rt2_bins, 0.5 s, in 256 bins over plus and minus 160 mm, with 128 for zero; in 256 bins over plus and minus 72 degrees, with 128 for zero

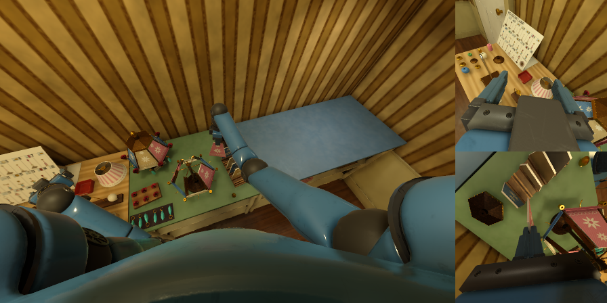R 608 19 233, -6 8 -100, -99 14 7, 3. L 349 648 386, 47 76 -46, 85 -52 1, 94. Base. Camera 100 -4 934, 54 -3 -84, -6 -100 0

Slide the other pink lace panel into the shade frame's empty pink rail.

0 140 192 166 133 138 72 255 128 128 128 128 128 128 0 128 128 128
